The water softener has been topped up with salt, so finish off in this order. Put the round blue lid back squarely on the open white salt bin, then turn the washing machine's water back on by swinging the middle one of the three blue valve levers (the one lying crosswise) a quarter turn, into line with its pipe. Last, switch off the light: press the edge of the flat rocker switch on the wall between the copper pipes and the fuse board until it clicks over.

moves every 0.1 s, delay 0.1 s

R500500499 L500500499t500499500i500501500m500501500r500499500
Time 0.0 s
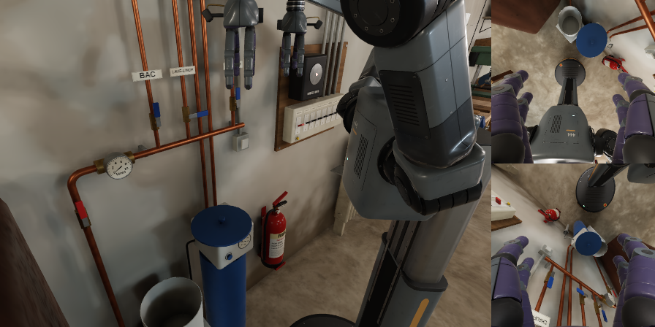C528 R541538502500600500494500400151t522413676i522587676m478587676r478413676e638510525 L498532430500600500506500600151t522588676i522412676m478412676r478588676e545491338

L499505502t500491500i500509500m500509500r500491500
R500500500 L496513506t500488500i500512500m500512500r500488500
L493524511t500489500i500511500m500511500r500489500
L491533516t500492500i500511500m500511500r500489500
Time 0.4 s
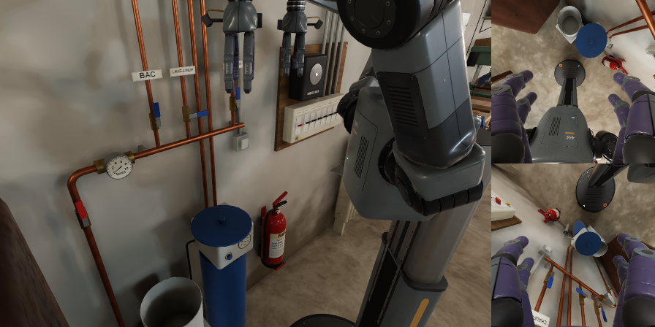C528 R541538502500600500494500400151t522413676i522587676m478587676r478413676e638510525 L497538433500600500506500600133t522576676i522424676m478424676r478576676e543493339

L489540519t500495500i500511500m500511500r500489500e488505512
L489543520t500495500i500511500m500511500r500489500e488506514
L489544520t500494500i500511500m500511500r500489500e486508514
L489544520t500493500i500511500m500511500r500489500e485510515
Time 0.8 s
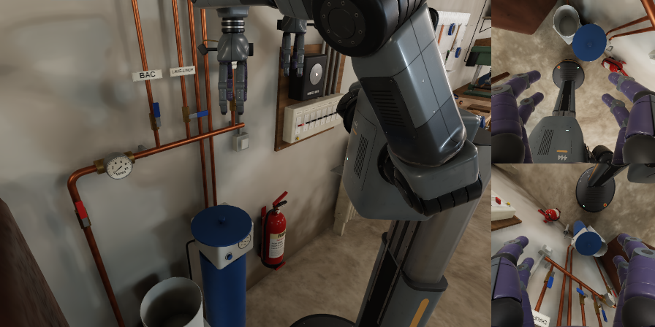C528 R541538502500600500494500400151t522413676i522587676m478587676r478413676e638510525 L491557441501600499506501600113t522569676i522437676m478437676r478563676e536496345

L488544520t500492500i500511500m500511500r500489500e485510516
L488544520t500492500i500511500m500511500r500489500e485512517
L488544520t500491500i500512500m500512500r500488500e484513518
L488544520t500491500i500512500m500512500r500488500e485514519
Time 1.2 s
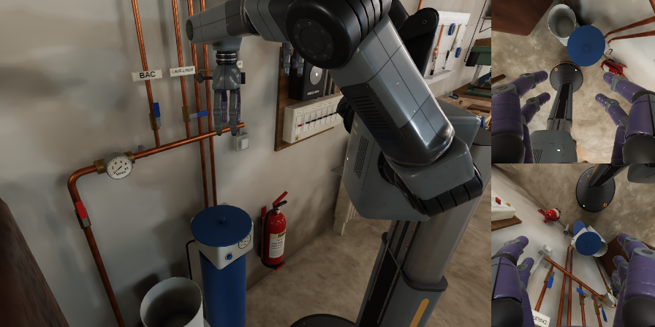C528 R541538502500600500494500400151t522413676i522587676m478587676r478413676e638510525 L486577450501600499506501600089t522559676i522450676m478450676r478550676e529501354

L488544520t500491500i500512500m500512500r500488500e485515520
L489544520t500491500i500511500m500511500r500489500e485517521
L489544520t500489500i500505500m500505500r500495500e486519522
L488544520t500488500i500505500m500505500r500495500e487520523
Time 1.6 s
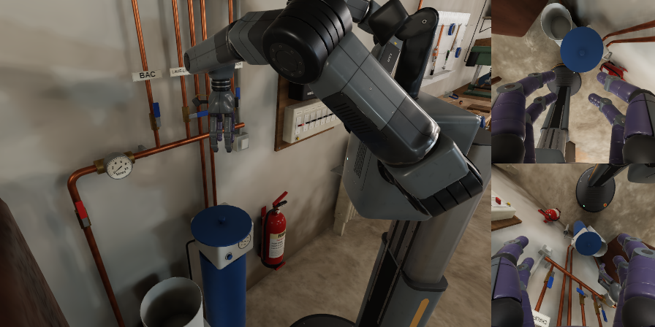C528 R541538502500600500494500400151t522413676i522587676m478587676r478413676e638510525 L481597459501600499506501600065t522547676i522463676m478463676r478537676e522509364

L488542519t500488500
L489540519t500496499i500509498m500509498r500490498
L491534515t500488497i500522494m500522494r500478494
L493525511t500498500i500499500m500499500r500501500
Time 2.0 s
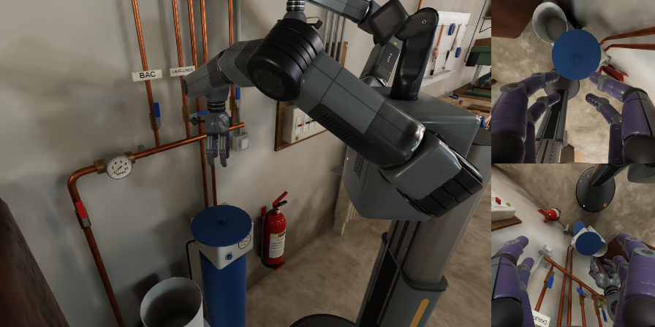C528 R541538502500600500494500400151t522413676i522587676m478587676r478413676e638510525 L476614467501600499506501600044t522535675i522472674m478472674r478527674e517519374

L496514507
L499505502
hold
hold
